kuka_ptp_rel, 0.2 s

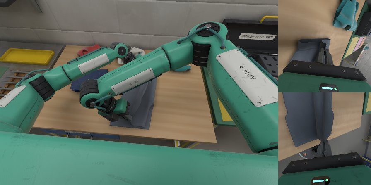R joints 87 -10 -107 103 -86 101 -65, 332 74 901, 0 -48 -88, 0 -88 48, 6. L joints 55 28 -67 86 88 -61 44, 622 12 859, 0 -65 -76, -1 -76 65, 5. Torso joints 655. Base. Head 5 57. Camera 126 8 1432, 54 5 -84, 9 -100 0

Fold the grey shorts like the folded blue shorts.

R: PTP_REL {A1 1.87, A2 3.32, A3 1.08, A4 4.53, A5 0.44, A6 -1.32, A7 0.51}
R: GRIP(7.3)
L: PTP_REL {A1 1.56, A2 -1.14, A3 -0.97, A4 0.26, A5 -1.75, A6 -1.30, A7 2.74}
L: GRIP(0.0)
